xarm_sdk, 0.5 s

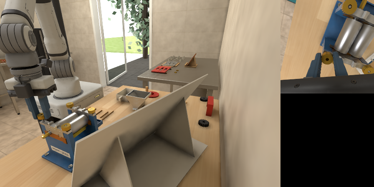R 334 -320 1008, 0 0 -100, 90 43 1, 24. Base. Camera 786 -554 1245, -39 83 -39, 91 41 -2
arm.set_servo_cartesian([333.8, -319.8, 1007.9, 179.7, -0.1, 115.6])
arm.set_gripper_position(183)
base.move(0.0, 0.0, 0.0)

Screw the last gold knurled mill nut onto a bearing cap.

arm.set_servo_cartesian([333.9, -319.8, 999.7, 179.7, -0.1, 114.6])
arm.set_gripper_position(2)
